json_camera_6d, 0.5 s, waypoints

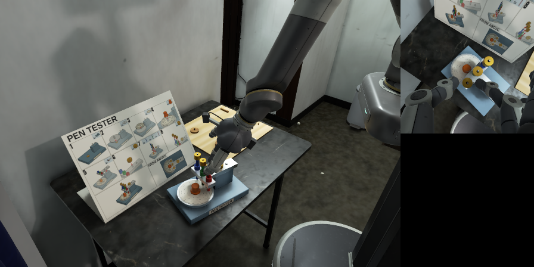R 33 90 874, -45 67 60, 24 -55 80, 32, tips 0 -29 176, 30 121 160, 0 26 178, -30 120 161. Base. Camera 745, -1 -82 -57
{"arm": {"position": [0.033, 0.090, 0.874], "rotation": [-0.860, -0.503, -0.083, 0.245, -0.550, 0.799], "gripper": 0.032, "thumb": [0.000, -0.029, 0.176], "index": [0.030, 0.121, 0.160], "middle": [0.000, 0.026, 0.178], "ring": [-0.030, 0.120, 0.161]}, "base": [0.000, 0.000, 0.000]}

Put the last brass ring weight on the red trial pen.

{"arm": {"position": [0.058, 0.028, 0.824], "rotation": [-0.866, -0.494, -0.075, 0.245, -0.552, 0.797], "gripper": 0.060, "thumb": [0.000, -0.043, 0.176], "index": [0.030, 0.123, 0.158], "middle": [0.000, 0.040, 0.178], "ring": [-0.030, 0.125, 0.157]}, "base": [0.000, 0.000, -0.001]}
